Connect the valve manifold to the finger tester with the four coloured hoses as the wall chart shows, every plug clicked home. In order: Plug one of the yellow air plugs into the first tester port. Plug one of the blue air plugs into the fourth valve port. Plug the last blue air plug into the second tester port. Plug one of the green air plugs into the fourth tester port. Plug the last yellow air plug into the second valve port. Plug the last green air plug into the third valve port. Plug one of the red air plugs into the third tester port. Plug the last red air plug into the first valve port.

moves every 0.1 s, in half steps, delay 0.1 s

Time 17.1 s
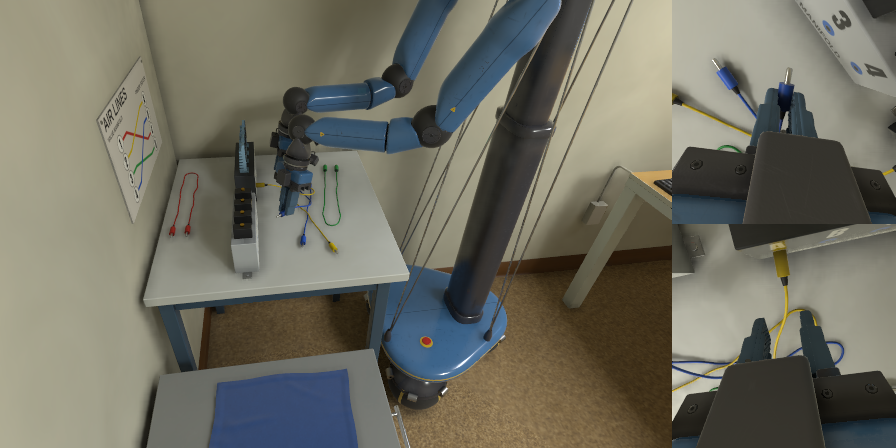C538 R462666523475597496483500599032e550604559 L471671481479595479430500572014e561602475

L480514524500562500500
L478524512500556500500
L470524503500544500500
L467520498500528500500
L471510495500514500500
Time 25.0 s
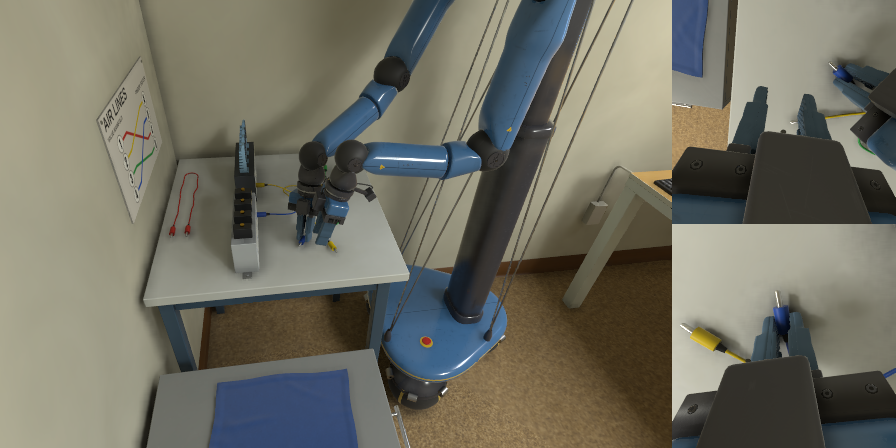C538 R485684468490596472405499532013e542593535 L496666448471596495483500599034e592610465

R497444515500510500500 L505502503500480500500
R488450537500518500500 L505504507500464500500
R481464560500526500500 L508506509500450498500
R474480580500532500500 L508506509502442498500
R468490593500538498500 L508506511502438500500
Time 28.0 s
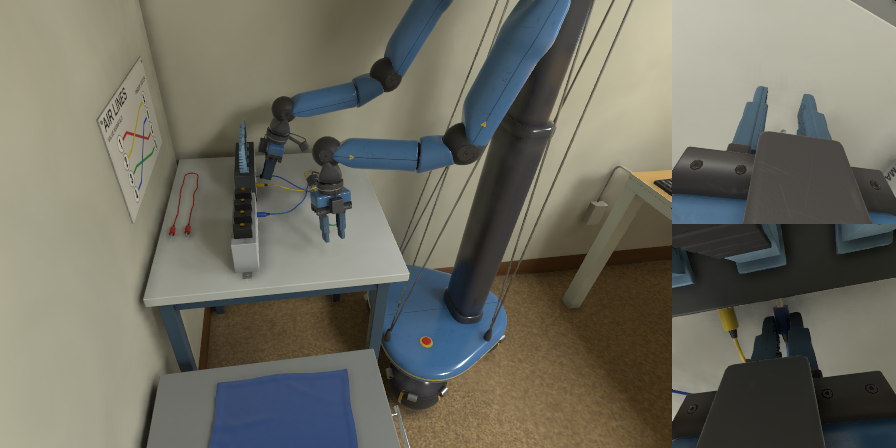C538 R450677536472596495483500599014e541601561 L505677460510597476408500461034e579608468

R475500494 L498500500
R473500495
R471500495
R471498495
R481498497
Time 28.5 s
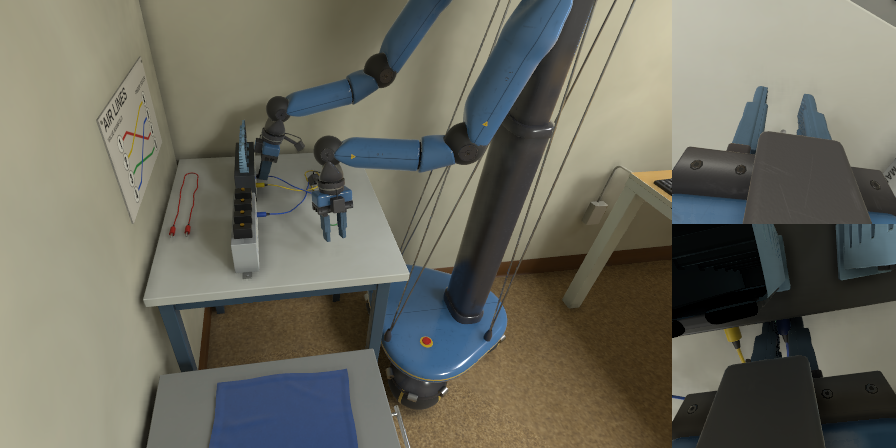C538 R447677535473596495483500599014e535597559 L506676461509597476408499461034e579608468

R487498498
R494498499
R498498500
R500498500
hold
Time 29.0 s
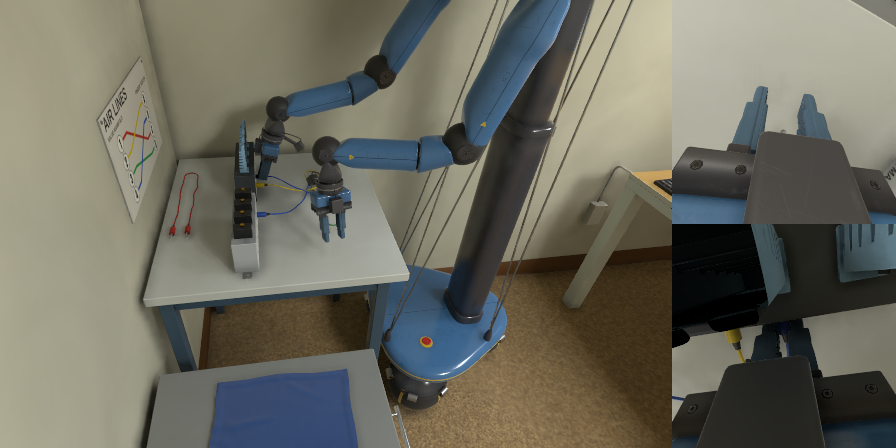C538 R447677535473596495483500599013e537598560 L505677460510597476408500461034e578608468

hold
hold
hold
R498498498500500502519 L500494500500508500500
R496498499 L500488498500518500500
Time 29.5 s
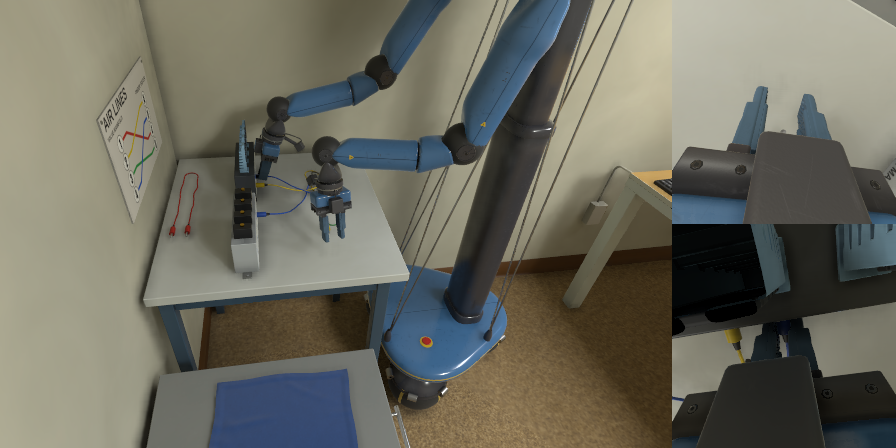C538 R447677535472596495483500599013e537599560 L505676460510597476408500461034e578608468

L502480498500532500500
L499474496500546500500
L499472496500554500500
R502500502 L499470496500556500500
R511490502 L499468496500556500500
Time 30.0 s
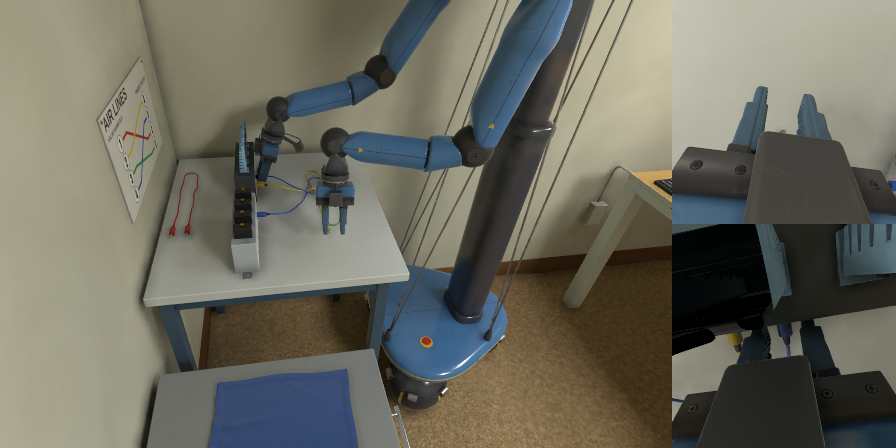C538 R446677535471596495483500599032e537598560 L505670460500597474400500499034e584610468

R517476505 L501466496500556500500
R525460512 L504468497500556498500
R528446521500500498500 L502468498500556498500
R527442536 L500468498500556500500
R523444549 L500468498500554500500
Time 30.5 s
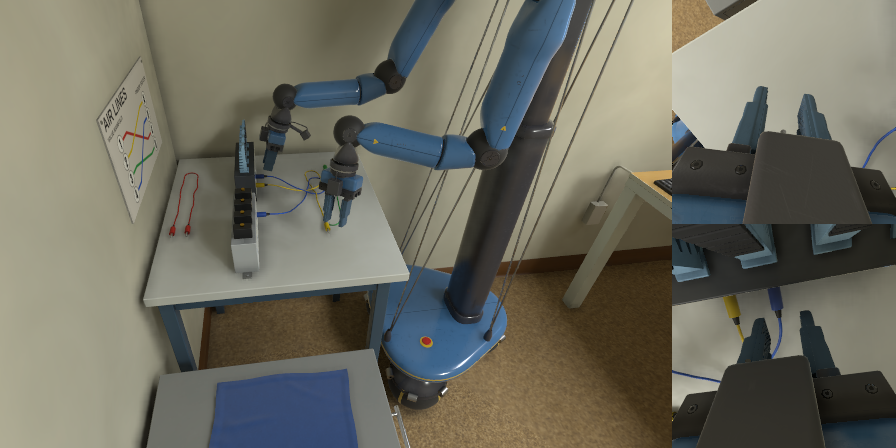C538 R452667539472596495483500599032e544602562 L505661459487597478414500551034e592610467

R520446555 L502470500500552500500
R516450554 L500472500500550500500
R511464541 L500478500500538500500
R507478527 L502486500500524500500
R503488514 L500494500500512500500
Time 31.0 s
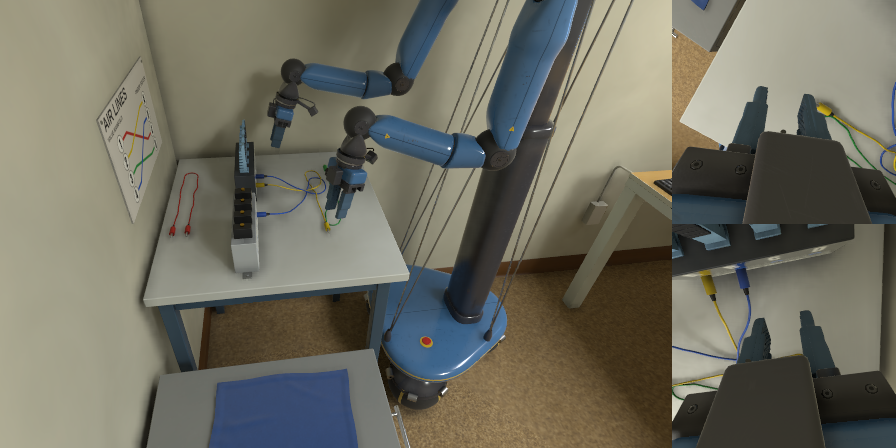C538 R457655551472596495483500599032e552606567 L505654459479597486443500582034e596611466

hold
hold
hold
R500500500
R500508500e502510500 L502508500e500510500
R500524500e502526500 L502524500e500526500
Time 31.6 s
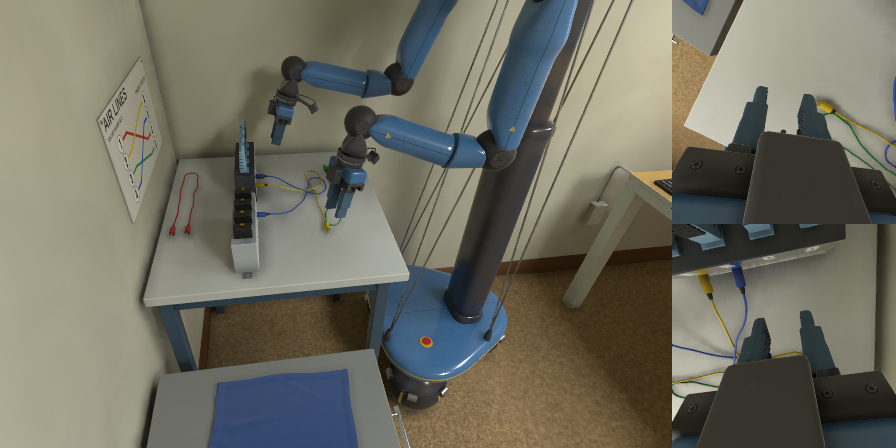C538 R457654552472596495483500599032e552606568 L505654459479597486446500584034e597611466

R502540500e502538500 L500540500e500538500
R500550500e502542500 L498550500e500542500
R500550500e502542500 L500550500e502542500
R500544500e502542500 L500544500e502542500
R500542500e502542500 L500540500e500542500
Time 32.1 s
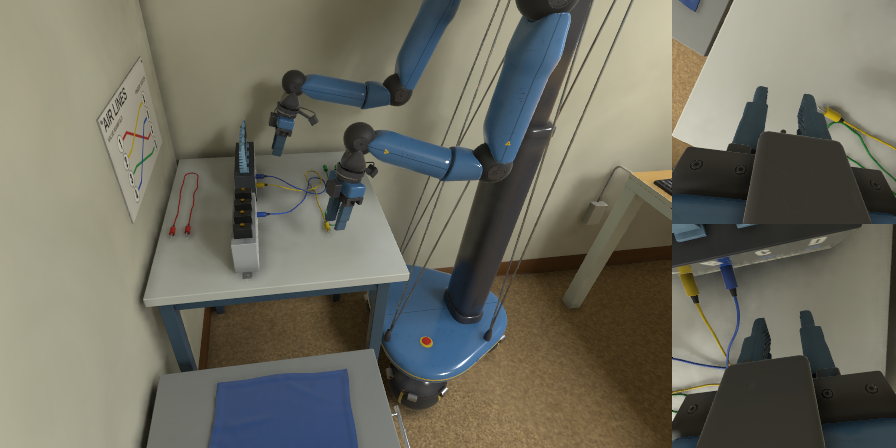C538 R457665552472596495483500599032e552615568 L505665459479597486446500584034e597620466

R500538500e500542500 L500538500e500542500
R500526500e500540500 L500526500e498540500
L500510500
hold
hold
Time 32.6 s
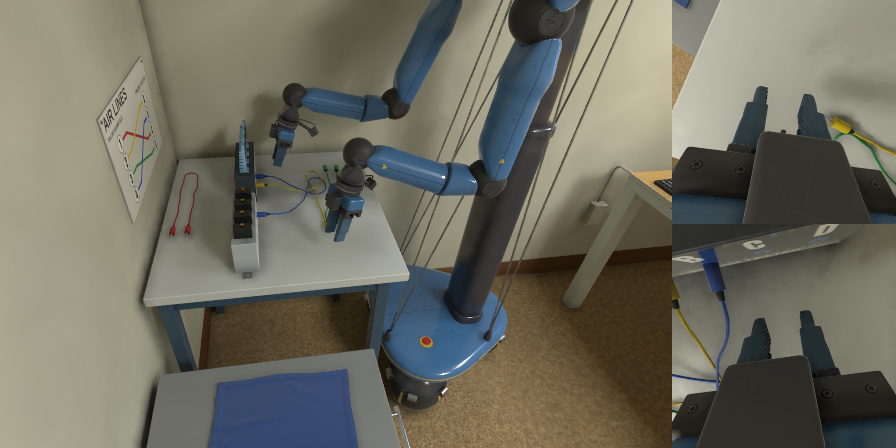C538 R457673552472596495483500599032e552625568 L505673459478597486446500584034e597630466

hold
hold
R507500503500510500500
R515500503500520500500
R527500505500536500500
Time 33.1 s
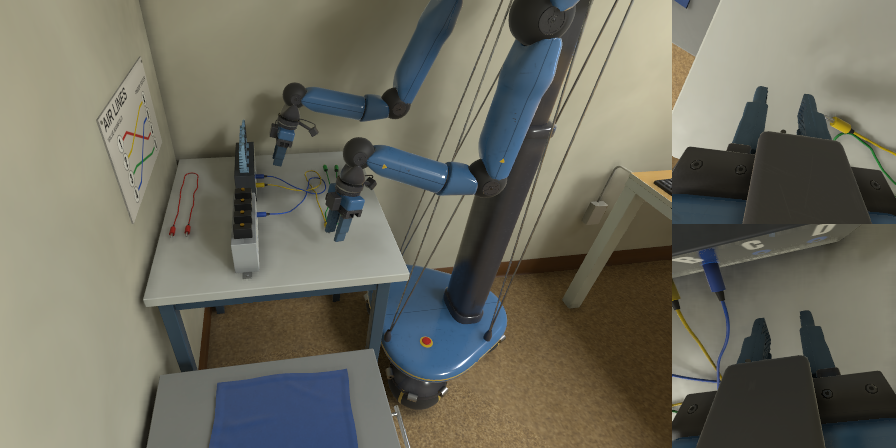C538 R457673553472596496486500599032e552625568 L505673459479597486446500584034e597630466

R536498510500550500500
R541498513500558500500
R545498512500562498500
R547500512500564498500
R545500512500562498500
